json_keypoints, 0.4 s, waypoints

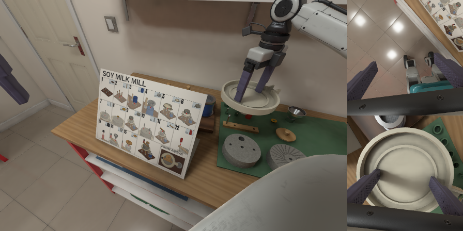R 376 -507 199, 0 0 -100, 2 -100 0, 112. L 416 145 373, 0 0 -100, 0 -100 0, 128. Base. Head -30 43. Camera 142 -42 494, 63 -37 -68, -50 -87 0
{"right": {"points": [376.6, -507.5, 318.6, 375.2, -441.2, 198.9, 377.7, -572.8, 198.3]}, "left": {"points": [416.1, 144.9, 493.0, 416.2, 71.0, 373.0, 416.2, 219.0, 373.1]}, "base": [0.0, 0.0, 0.000], "head": [-0.525, 0.752]}

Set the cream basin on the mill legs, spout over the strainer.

{"right": {"points": [376.6, -506.6, 321.7, 374.3, -434.9, 201.7, 377.8, -578.2, 201.7]}, "left": {"points": [415.5, 144.7, 493.9, 415.7, 70.8, 373.8, 415.6, 218.8, 374.0]}, "base": [0.0, 0.0, 0.006], "head": [-0.517, 0.752]}
